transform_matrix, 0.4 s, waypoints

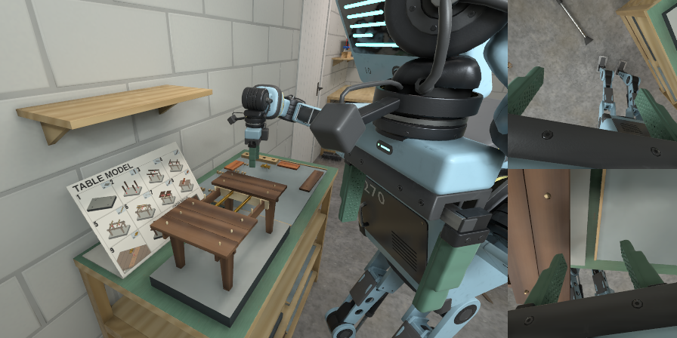R 377 -334 255, 1 1 -100, -39 -92 -1, 65. L 400 318 440, 0 0 -100, 0 -100 0, 110. Base. Camera 573 490 621, -21 -88 -43, -97 22 1
right matrix: 0.920 -0.392 0.007 0.377 -0.392 -0.920 0.007 -0.334 0.004 -0.010 -1.000 0.255; gripper: 0.065
left matrix: 1.000 0.003 -0.002 0.400 0.003 -1.000 -0.004 0.318 -0.002 0.004 -1.000 0.440; gripper: 0.110
base: 0.000 0.000 0.000

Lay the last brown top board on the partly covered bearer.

right matrix: 0.999 0.052 -0.005 0.275 0.052 -0.999 0.002 -0.455 -0.005 -0.003 -1.000 0.221
left matrix: 1.000 0.003 -0.002 0.400 0.003 -1.000 -0.003 0.318 -0.002 0.003 -1.000 0.440
